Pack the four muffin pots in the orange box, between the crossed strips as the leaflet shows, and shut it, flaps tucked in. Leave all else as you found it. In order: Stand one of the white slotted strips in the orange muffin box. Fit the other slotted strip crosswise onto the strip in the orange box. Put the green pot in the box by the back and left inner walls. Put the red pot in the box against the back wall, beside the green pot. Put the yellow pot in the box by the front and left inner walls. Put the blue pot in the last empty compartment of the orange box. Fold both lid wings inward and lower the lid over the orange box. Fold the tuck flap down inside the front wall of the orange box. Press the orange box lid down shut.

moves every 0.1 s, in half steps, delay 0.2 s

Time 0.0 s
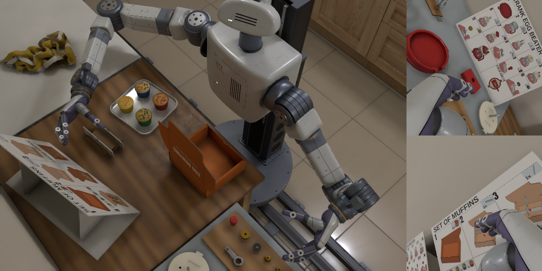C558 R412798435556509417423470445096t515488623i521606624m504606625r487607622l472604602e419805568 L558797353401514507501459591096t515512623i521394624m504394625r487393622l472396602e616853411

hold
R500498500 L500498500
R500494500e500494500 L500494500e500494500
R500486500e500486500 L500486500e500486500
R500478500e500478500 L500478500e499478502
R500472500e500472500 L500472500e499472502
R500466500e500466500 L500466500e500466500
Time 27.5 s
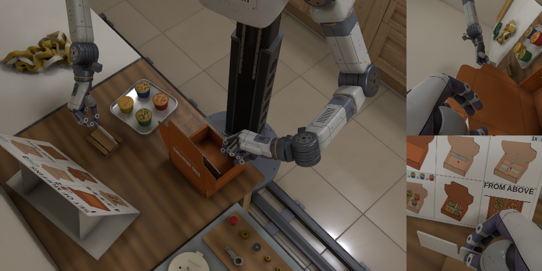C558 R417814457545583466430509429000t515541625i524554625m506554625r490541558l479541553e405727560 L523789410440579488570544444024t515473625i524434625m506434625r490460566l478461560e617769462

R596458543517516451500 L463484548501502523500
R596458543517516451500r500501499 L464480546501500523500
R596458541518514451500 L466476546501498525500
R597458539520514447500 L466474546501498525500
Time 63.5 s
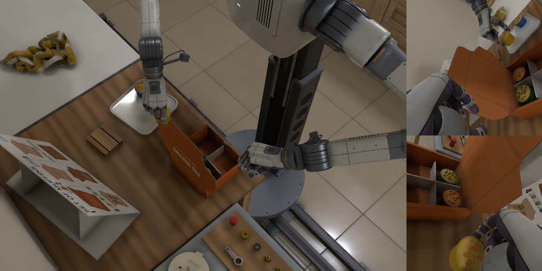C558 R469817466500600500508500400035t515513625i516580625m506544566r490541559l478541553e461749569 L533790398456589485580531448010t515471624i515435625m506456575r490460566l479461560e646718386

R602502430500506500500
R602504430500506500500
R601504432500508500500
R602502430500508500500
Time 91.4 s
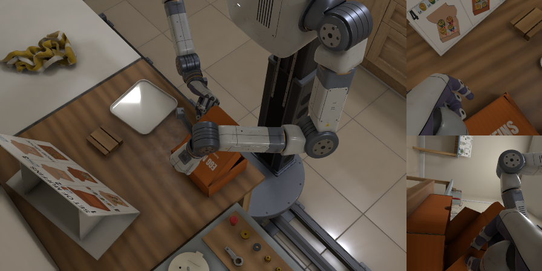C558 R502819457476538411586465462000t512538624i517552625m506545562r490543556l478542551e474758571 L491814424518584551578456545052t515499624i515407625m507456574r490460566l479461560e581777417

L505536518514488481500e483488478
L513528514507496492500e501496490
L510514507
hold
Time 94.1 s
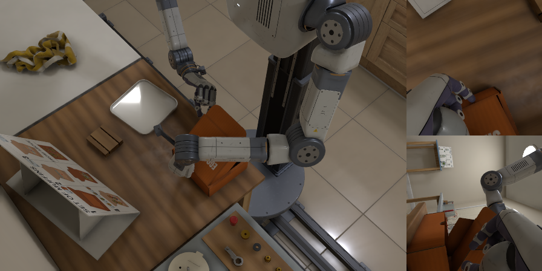C558 R503820469498547412577444468009t514530625i515563626m506544574r490541566l479540559e467752573 L489824431529565570553428545041t516491625i516413627m507456567r490458560l478460554e572774409

R492468500509482455500 Lm500500502r500501502
R493466496509482455500 Lt500499500i500502500m500500503l501501502
R493466494509484455500e471494471 Lt500506500i500497500r500501502l501501502
R495466494509484457500 Lm500500502r500500502l501501502
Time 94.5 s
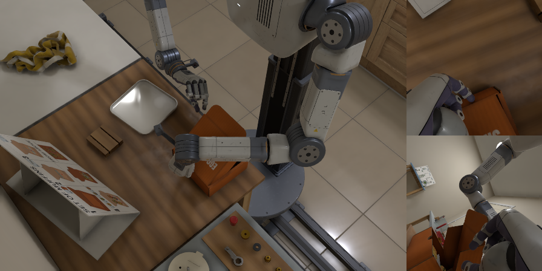C558 R501815471523549416560425472009t515530625i515563626m506544574r490540566l479540559e459748569 L490824431529565570553428545042t515492624i515412626m507456568r490459561l478460555e572774409

R493468494509484455500 Lm500500502l500500502
R495468494509484455500 Lt500504500i500497500m500500505r500501503l500500504
R495468494507484456500 Ll500500502
R495468494506484458500 Lr500500502l500500502
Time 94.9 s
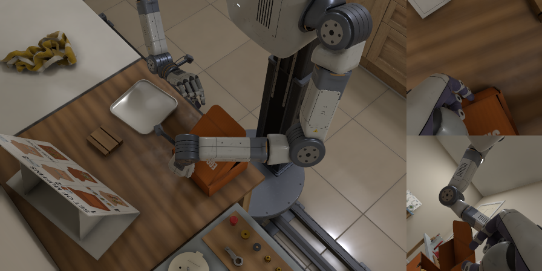C558 R500807470547543423537411473009t515530625i515563626m506544574r490540566l479540559e454747563 L490824431529565570553428545049t515497624i515409626m507456571r490459563l479461557e572774409

R504476487506488466500 Lr500500501
R515486477504492478500
R516494480503496490500
hold
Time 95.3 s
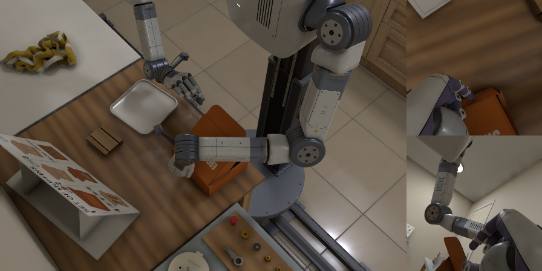C558 R501801468564532430516406471009t515530625i515563626m506544574r490540566l479540559e452749558 L490824431529565570553428545052t515499624i515407626m507456575r491460565l479461560e572774409

hold
hold
R517496486501502498500
R534494470503502497500
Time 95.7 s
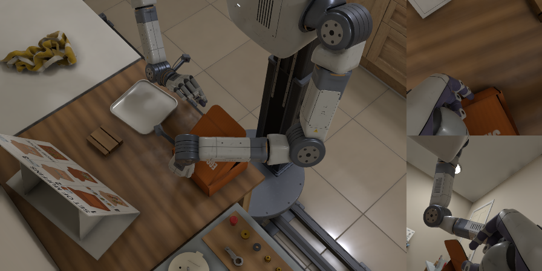C558 R503801466566531431514406470009t515530625i515563626m506544574r490540566l479540559e453750556 L490824431529565570553428545052t515499624i515407626m507456575r491460566l479461560e572774409

R541494460499502502500
R533498466493502510500 L502500501
R520500481479500523500
R510500495468500537500
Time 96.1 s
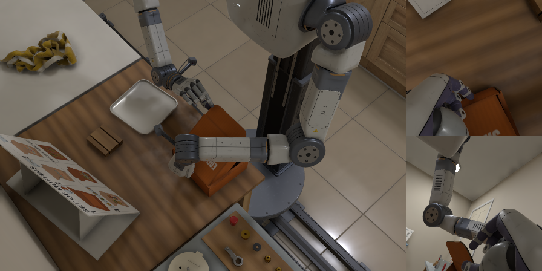C558 R509800461565532431514406470009t514530625i515563626m506544574r490540566l479540559e454752554 L490824431529565570553428545052t515499624i515407626m507456575r491460566l479461560e572774409

R502502501464498544500e493494494
R501502502464498546500 L501500502
R501502502462498545500
R503502503461500547500
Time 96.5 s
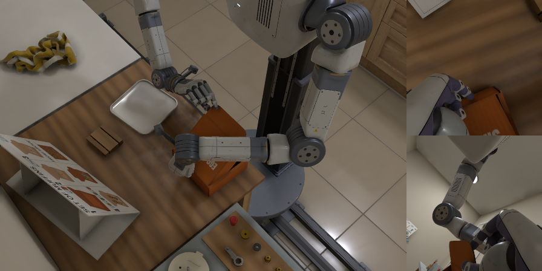C558 R510800459557531424537408490009t514530625i515563626m506544574r490540566l479540559e454754553 L490824431529565570553428545052t515499624i515407626m507456575r491460566l479461560e572774409

R507508506463496548500
R508512507465494548500i500499499
R508518507467494549500
R507520506468494551500t497502499 L502500501
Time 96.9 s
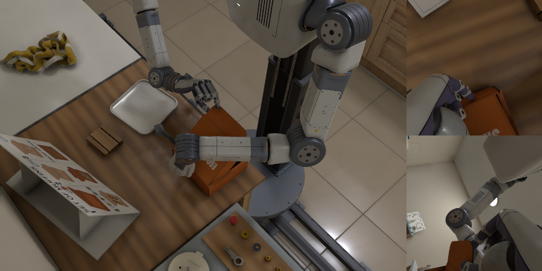C558 R511801460549527417565425513010t517529625i515564626m506544574r490540566l479540559e454752553 L490824431529565570553428545052t515499624i515407626m507456575r491460566l479461560e573774410

R505520506470494552500
R503520503470494554500t494502499i501497499e487486502
R503520503468496553500e488486505
R502520501470496552500t495505499i501493499m500500499r500500499e493488508 L499500502500502500500
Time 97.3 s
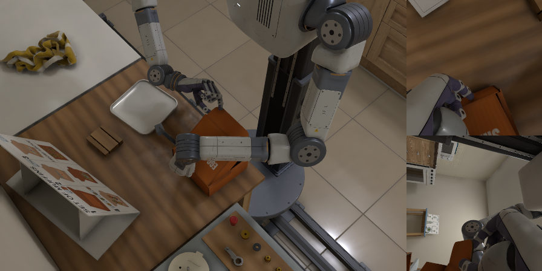C558 R512805461543524413585456530010t520530624i515566626m506544574r490540566l479540559e453751554 L490824431529565570553428545052t515499624i515407626m507456575r491460566l479461560e573774410

R500520500470498552500t497510497i502489497m500500497r500500497l500500497e499490512
R498520499471498550500t497514496i503484496
R498518499475500543500t497512496i502486496m500500497r500500497
R498512499485500529500t497510497i502488497m500500497r500500497l501501498
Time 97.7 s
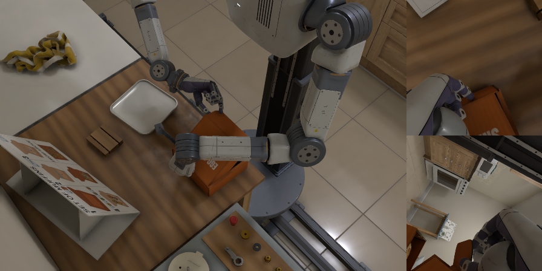C558 R512808461538520410593490536008t520532624i515565626m506544573r490540565l479540558e451749556 L490824431530565570553428544052t515499624i515407626m507456575r491460566l479461560e573774410

R498506499503500505500t496507498i501490497m500500497l501501498
R498502501518502482500t496506499i501492498m500500497r500500497l501501498
R499500502529518473500t496504499i501493498m500500497l500500498
R503498505532534476500t497503499i501494498m500500497r500501497l500500498
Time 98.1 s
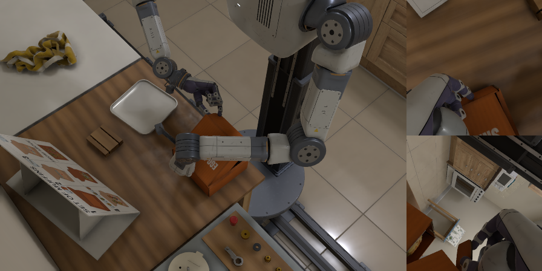C558 R512811460535518408593509537005t519534624i515563625m507544569r490540561l479540555e452748557 L490824431530565570553428544052t515499624i515407626m507456575r491460566l479461560e573774410

R506498508534548483500t498501499i501495499r500501499
R508498509532556491500t498501500i500497500m499500500l500500501
R508496509531560494500m500500502r500500502
R508496507532562497500t498501500m500499503r500500502l500499502 Li500501500
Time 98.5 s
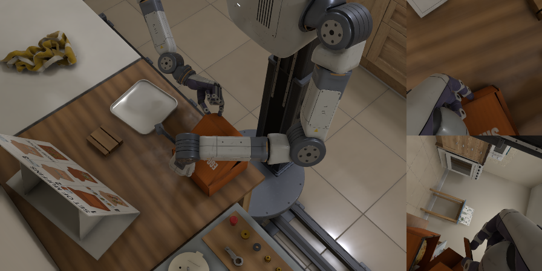C558 R512811461520532407598490518005t517534624i515563625m507544566r490541558l479541553e453748561 L490824431530565570553428544052t515499624i515407626m507456575r491460566l479461560e573774410

R512496503533560495500r500500503l501499502
R510498501533560495500i501496499m500500503l501499502
R510498501532560497500t500498500i501497499r500500502
R508498500532560497500t500496501i500499500m500500502r500500502l500500502 Li500502500
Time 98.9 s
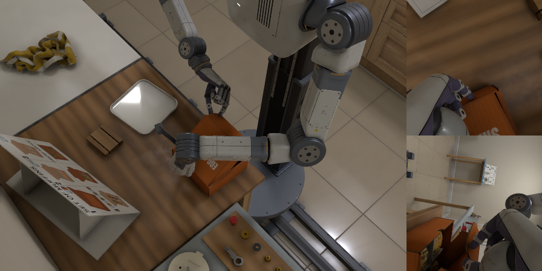C558 R513810463481554418594487470005t515534624i515565626m507543569r490541561l479540555e464749573 L490824431530565570553428544053t515499624i515406625m507456575r491460566l479461560e573774410

R509496498530558496500m500500502r500500502l500500502
R506500495528556496500t500498500m500500502r500500502
R498512491521540498500i500497499m500500502r500500502l500500502 Li500503500
R489526488513522500500m499500502
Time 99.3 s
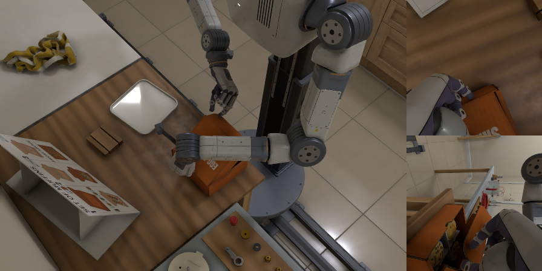C558 R514810464455570445574495433009t515531625i515565626m507543571r490541564l479539558e487757581 L490824431530565570554428544053t515499624i515406625m507456575r491460566l479461560e573774410

R486524492m499500502r500499501
L499502502500500500500i500505500
R495504496m500500501 Li500506501
Ri499502500
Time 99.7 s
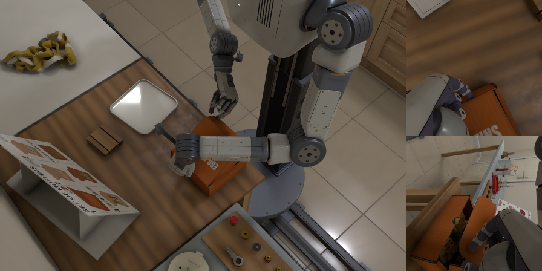C558 R513814463449575458564500423007t515530624i516561625m506543574r490540566l479539559e499762579 L490824431529566570554428545053t515499624i515405625m507456575r491460566l479461560e572774409

Li500506501
Ri499503501 Li500507501
Ri499504501
Li500507501
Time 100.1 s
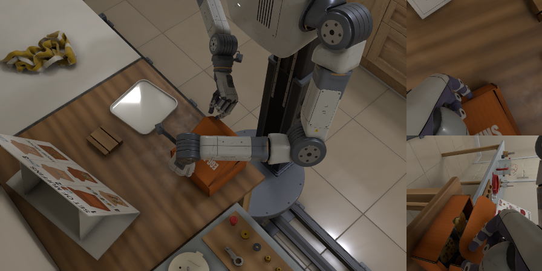C558 R513814463449575458564500423007t515530624i516561624m506543574r490540566l479539559e499762579 L490824431529566569554429545053t515499624i515405625m507456575r491460566l479461560e573774410

Ri499505501 Li500508501
Ri499505502 L503502503498498501500
R495506494500494500500 L505504506491494510500
R492510493500490500500i499506502 L504506507485492516500i501508501
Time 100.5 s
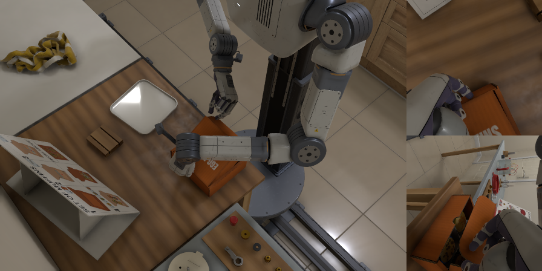C558 R513814463449575458564500423007t515530624i516561624m506543574r490540566l479539559e499762579 L490824431529566569554429545053t515499624i515406625m507456575r491460566l479461560e573774409

R488514490 L505504506490494514500
R489512488i499507501 L501502502496498505500
R489512488 Li500506501
R487510486
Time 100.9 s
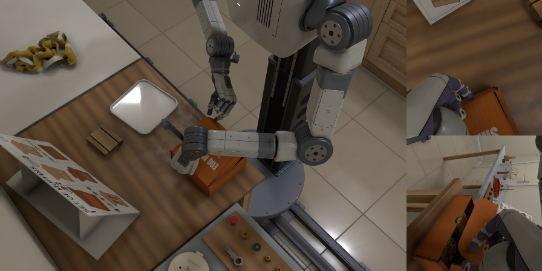C558 R512815462450575456567500426007t515530624i516562625m506543574r490540566l479539559e495762577 L490825431520573565558438553052t515499624i515408625m507456575r491460566l479461560e578775411

R487510486i498507501
R489510488 L503502505499500502500i500506501
R495516494 L506504508491500510500
R502524499 L510506509485500516500
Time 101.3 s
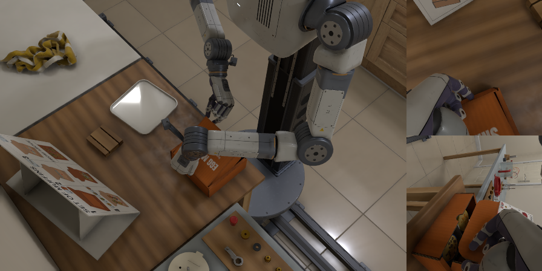C558 R510817461450575456567500426008t515530624i515563625m506543574r490540566l479539559e494763576 L490825431520574565558438553052t515499624i515408626m507456575r491460566l479461560e578775411

R506528502i499505501 L509506511484502518500i501505501
R505528504 L509508511484502518500
R505526504i499504501 L509508511484500518500t499500500i500504500
R503524503i499503501 L509510511487500515500i500503500
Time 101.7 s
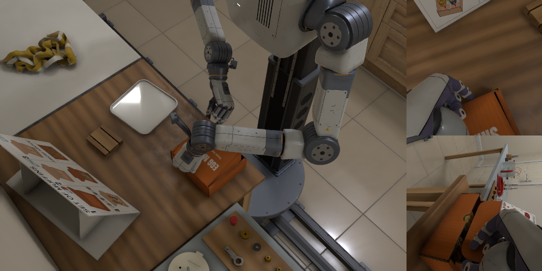C558 R510821461450575456567501425009t515530624i515565626m506543574r490540566l479539559e495764575 L490826432512581557564450558051t516499624i515409626m507456575r491460566l479461560e583776412

R502514499498498501500
Ri499501500 L505506506497500503500i500502500
Lt498500500
Ri499501500
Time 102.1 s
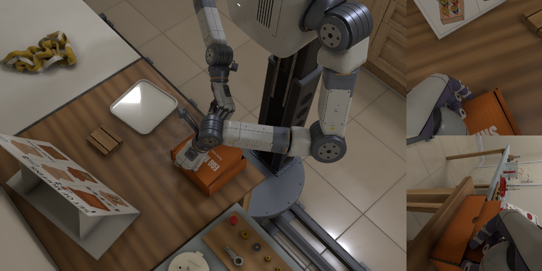C558 R511826462450575456567501426009t515530624i515566626m506543574r490540566l479539559e497764576 L491826433505586551568459561052t516499624i515409626m507456575r491460566l479461560e588776414

Ri499500500
R501494504 Li501502500
R508488517i499499500
R504480530 Li500501500
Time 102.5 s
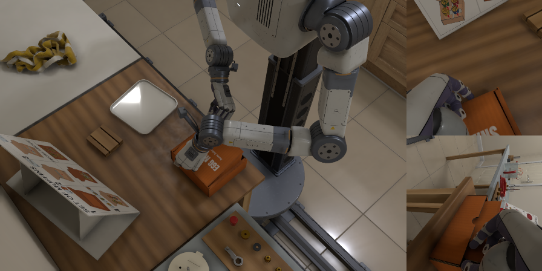C558 R511826462450575456567501426009t515530624i515565626m506543574r490540566l479539559e498764576 L491826433505586551568459561052t516499624i515409626m507456575r491460566l479461560e589776414

R495474540i500498499
R476470547 L503506503494502505500t497499500
R459468546 L503508503488502511500
R451466546 L507512506484502518500t497498500i500499500
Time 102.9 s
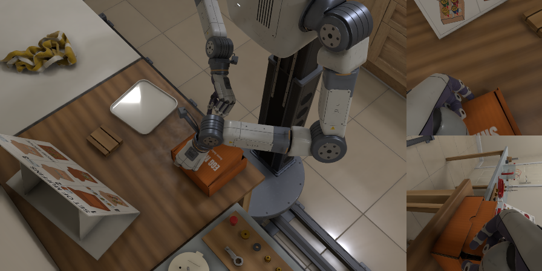C558 R511821468450574455567500426008t515530624i515564626m506543574r490540566l479539559e497760581 L491827433505586551568459561052t516500624i515409626m507456575r491460566l479461560e589776414

R450466544 L508516507481500523500
R452470542 L509514505479500523500
R457472540 L507510504482500518500i500499500
R466478532 L503506503490500512500
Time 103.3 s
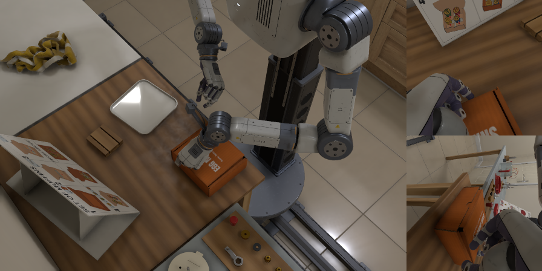C558 R501815478451574455567500426008t515530624i515563625m506543574r490540566l479539559e489750589 L492829433495591542572475564052t515500624i515408626m507456575r491460566l479461560e594777416

R475484522
R485492510
R493496504
hold
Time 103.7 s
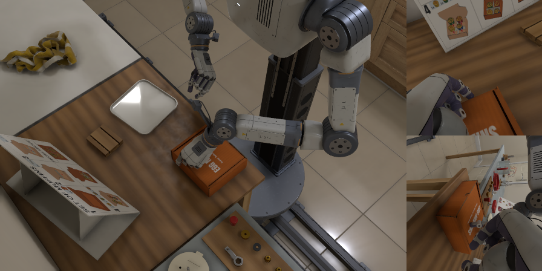C558 R495811483451574455567500426008t515530624i515563625m506543574r490540566l479539559e483740594 L492829434489592537574483566052t515499624i515407626m507456575r491460566l479461560e598777419

hold
Rt500497500i500503500 L499486496t497501501i500498500
Rt500485500i500515500 L495466490498502501500t497508500i500492500
Rt500480500i500520500 L498444479495504503500t500508500
L513436470493508504500t502505500e514484458
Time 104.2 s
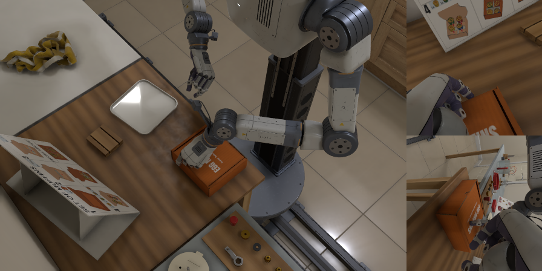C558 R494810484450574455567500426009t515530624i515564625m506543574r490540566l479539559e482739594 L492828434489592537573483566052t514499625i515407626m507456575r491460566l479461560e598777418

Rt500491500i500508500 L539440459488516507500
L561448449485524508500t502500500
L571454442483526509500
L573454442483526509500
